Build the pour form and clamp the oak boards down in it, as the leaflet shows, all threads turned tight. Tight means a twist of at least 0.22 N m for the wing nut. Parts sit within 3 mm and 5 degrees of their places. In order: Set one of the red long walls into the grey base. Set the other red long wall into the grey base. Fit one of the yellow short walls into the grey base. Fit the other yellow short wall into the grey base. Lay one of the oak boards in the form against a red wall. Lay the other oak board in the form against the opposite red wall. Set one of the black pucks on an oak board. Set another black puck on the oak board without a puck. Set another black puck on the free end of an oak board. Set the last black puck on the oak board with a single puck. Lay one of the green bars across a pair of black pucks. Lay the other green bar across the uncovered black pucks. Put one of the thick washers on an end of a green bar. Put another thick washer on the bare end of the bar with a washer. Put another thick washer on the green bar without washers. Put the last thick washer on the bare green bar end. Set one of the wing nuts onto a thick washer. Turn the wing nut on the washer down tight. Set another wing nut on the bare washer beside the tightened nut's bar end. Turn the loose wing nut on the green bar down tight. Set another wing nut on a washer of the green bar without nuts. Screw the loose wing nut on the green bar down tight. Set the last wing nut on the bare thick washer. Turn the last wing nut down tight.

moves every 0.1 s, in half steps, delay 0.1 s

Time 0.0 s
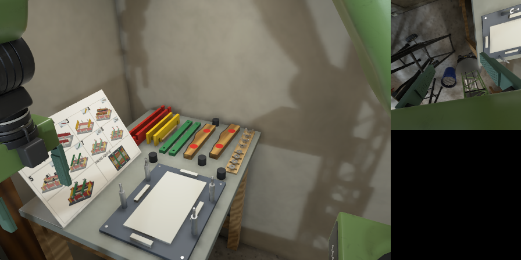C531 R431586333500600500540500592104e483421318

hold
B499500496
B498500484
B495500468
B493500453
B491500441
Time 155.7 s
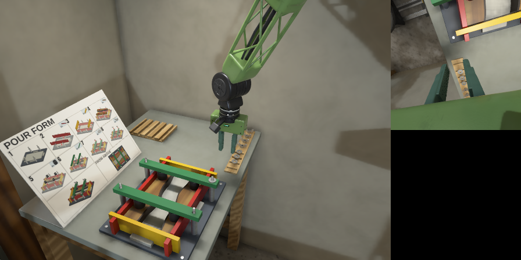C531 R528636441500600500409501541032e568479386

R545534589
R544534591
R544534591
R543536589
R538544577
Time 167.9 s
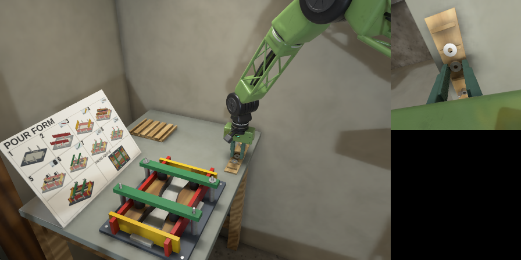C531 R541663466500600500409500541028e575507406

R500502500500500500472
hold
hold
hold
hold
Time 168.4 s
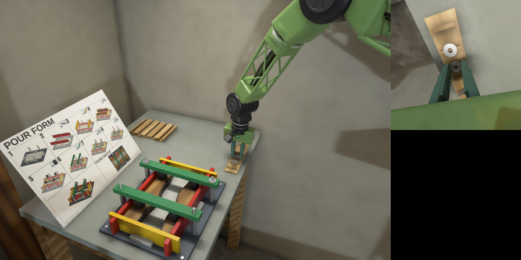C531 R541663466500600500409500541023e575507406

hold
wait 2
R500484498
R497466494
R487446472
R474440447
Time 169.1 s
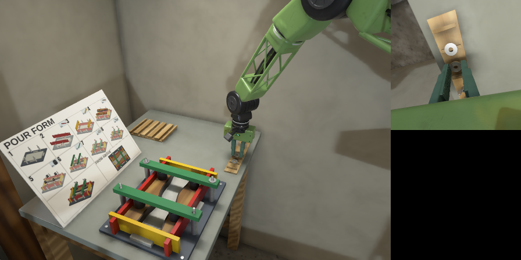C531 R540657464499600500409499541022e575501403

R464448422
R458460409
R454468403
R452466400
R452466400
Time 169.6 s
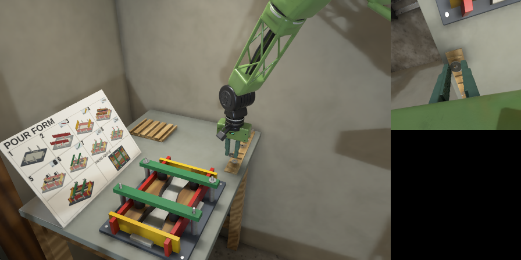C531 R530646443500600501409499540022e566485389

R452468400
R454468403
R454466403
R454466403
R452466402
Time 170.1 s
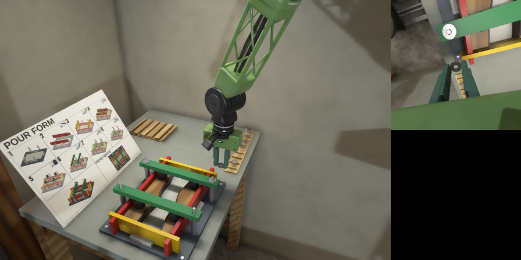C531 R518637417500600501409499541022e555473371

R454468401
R454468401
R454466403
R452468404
R456480409
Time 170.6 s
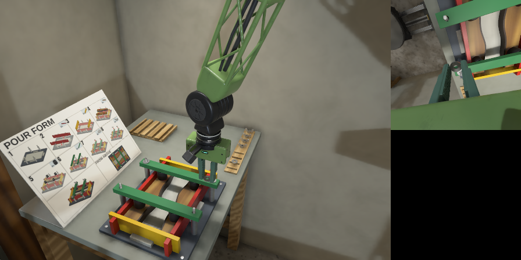C531 R504628388500600501409499541022e547463353

R461496417
R476516447
R488528477
R496524496
hold
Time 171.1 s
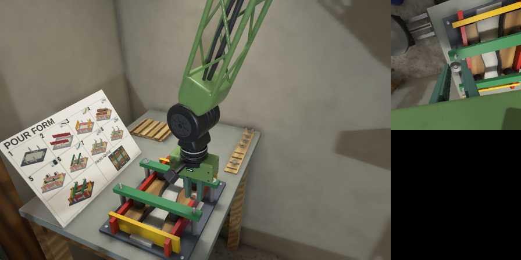C531 R498631376500600500409500541022e540464346

R500500498
hold
hold
hold
hold
R500514500
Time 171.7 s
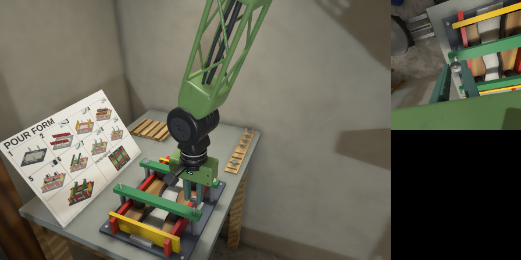C531 R498631376500600500409500540022e540464346

R500526500
R500536502
R500534502
R500526500
R500518500
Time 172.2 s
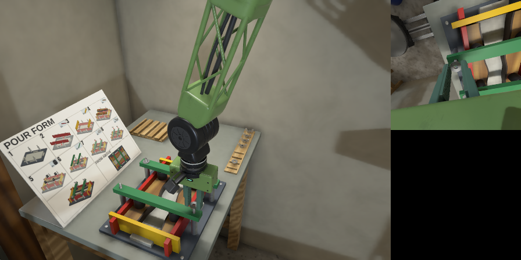C531 R498638376500600500409500541022e537470348

R500508500
hold
R500500500
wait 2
R500506500
R500512500
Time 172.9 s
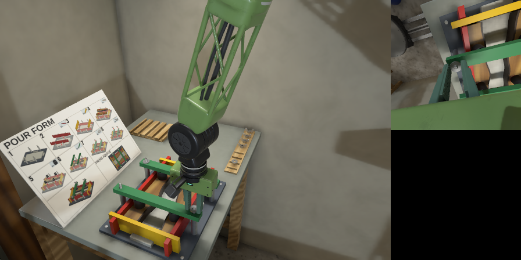C531 R498640376500600500409500540022e536471349

R500514500
R500512500
R500508500
hold
hold
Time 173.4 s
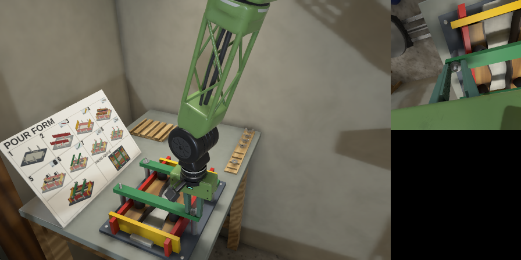C531 R498643376500600500409500541022e535473349

hold
R500502500500500500510
R500500500500500500505
hold
hold
hold
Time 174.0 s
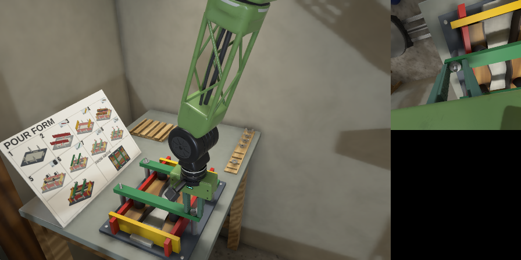C531 R498643376500600500409500540028e535473349

hold
R500484500
R502464500
R505436509
R512424523
R524438553
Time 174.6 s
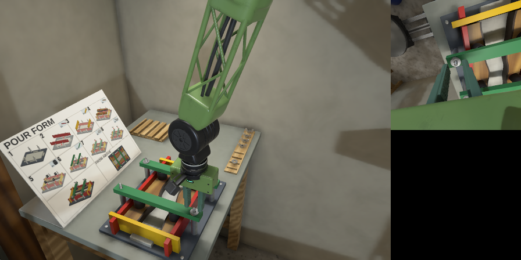C531 R499631378500600500409500540028e541464347

R538466580500500500504
R546498597
R548516600
R548526600
R548528600
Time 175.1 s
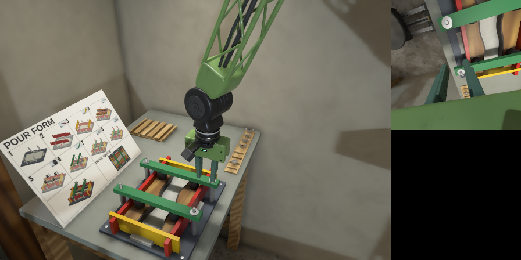C531 R509629399500600500409500540032e552466362

R548526600
R548524600
R548526600
R548524600
R548526598
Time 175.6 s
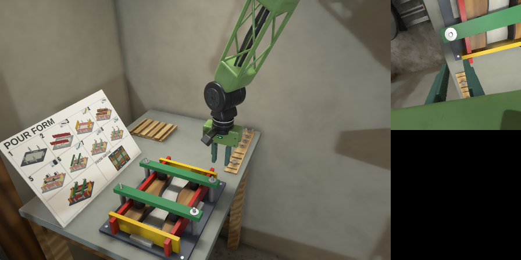C531 R522636426500600500409500541032e562476380

R548524600
R546528599
R544532595
R538548579
R530562560
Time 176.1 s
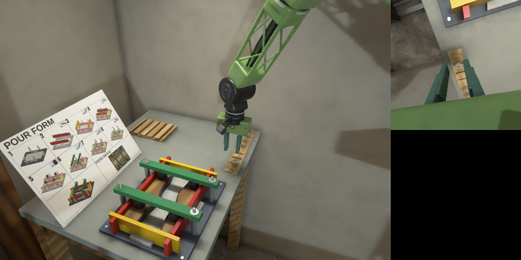C531 R535645453500600500409500541032e572489395

R516562534
R506546515
R500522502
hold
hold
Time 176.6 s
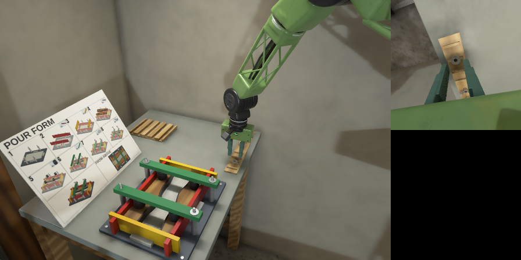C531 R537655458500600500409500540032e572498400

hold
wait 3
R500512500500500500496
R500522500
R500528500
R500522500
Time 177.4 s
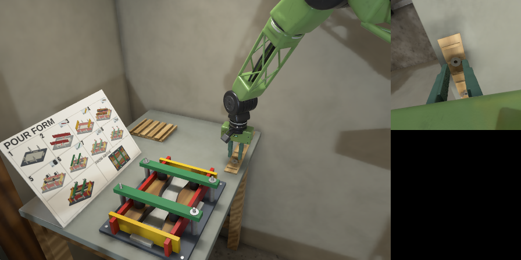C531 R537659458500600500409500540028e572501401

R502522500
R502520500
R500512498
hold
R500502500500500500472
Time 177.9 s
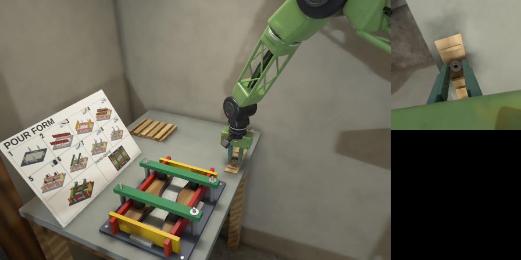C531 R537663458500600500409500540028e571504402

hold
hold
hold
hold
hold
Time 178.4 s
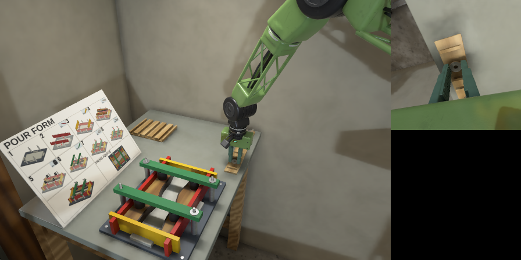C531 R537663458500600500409500540022e571504402

hold
hold
R498484500
R492466495
R474448483
R449444468
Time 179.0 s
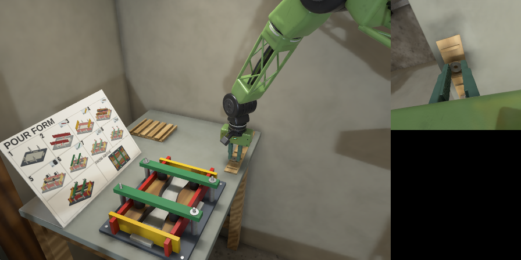C531 R535657456499600500409499541022e571499399

R426450458
R413464448
R408472444
R406470444
R408468444
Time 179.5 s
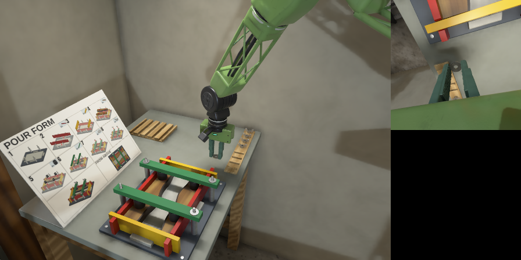C531 R510645442500600500409500541022e557492387

R408472444
R408472444
R407470444
R407470444
R408470444
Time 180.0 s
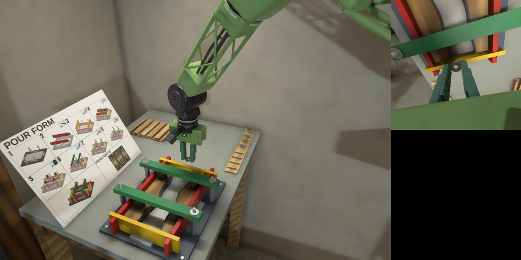C531 R488638428500600500409500541022e544490373

R407470446
R407470444
R407470444
R407470444
R408470444
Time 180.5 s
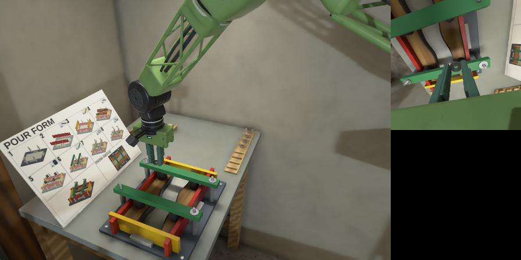C531 R463630413500600500409500541022e532490360

R407474444
R411486446
R423500453
R451520473
R479528488
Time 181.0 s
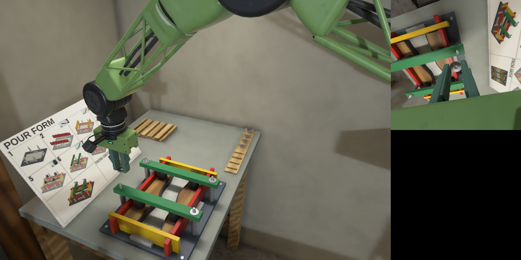C531 R443628401500600500409500540022e521497350

R496522498
R500508500
hold
hold
hold
hold
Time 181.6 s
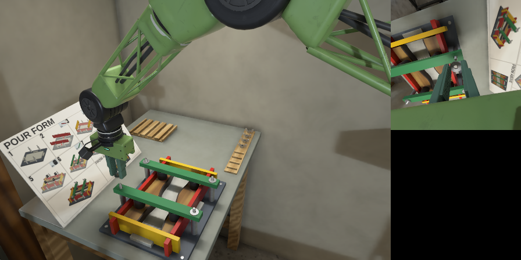C531 R442631400500600500409500541022e521499350

hold
R500514500
R500526500
R500536500
R500534500
R500528500
R500520500
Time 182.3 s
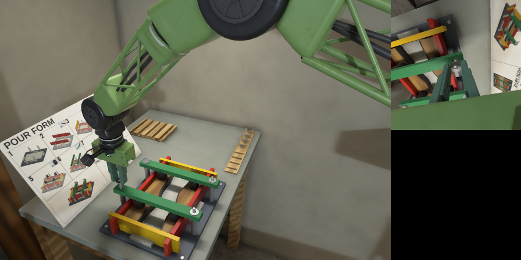C531 R442638400500600500409500540022e519504351

R500508500
R500502500
hold
hold
R500506500
R500512500
